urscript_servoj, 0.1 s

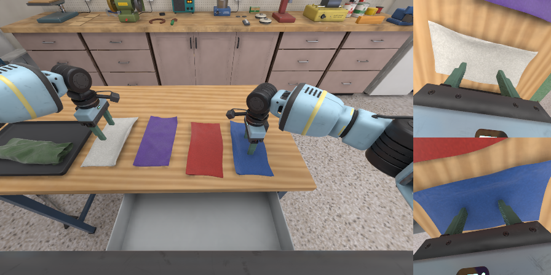R joints 99 28 -87 80 79 -86 -37, 562 -165 874, 0 -1 -100, 100 -1 0, 70. L joints 112 46 -101 69 94 -80 -68, 595 381 919, 0 0 -100, -100 1 0, 69. Torso joints 445. Base. Head 0 49. Camera 170 0 1355, 66 0 -75, 0 -100 0
servoj([1.7357, 0.4970, -1.5217, 1.4013, 1.3834, -1.4963, -0.6524]) # right
rq_move(92) # right
servoj([1.9603, 0.8021, -1.7546, 1.2043, 1.6394, -1.4024, -1.1806]) # left
rq_move(95) # left
set_torso([0.445])
set_base([0.000, 0.000, 0.0000])
set_head([-0.0012, 0.8491])

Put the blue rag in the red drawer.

servoj([1.7274, 0.4928, -1.5237, 1.3907, 1.3786, -1.4888, -0.6578]) # right
servoj([1.9594, 0.7993, -1.7545, 1.1992, 1.6401, -1.4027, -1.1829]) # left
set_base([0.000, 0.000, 0.0001])
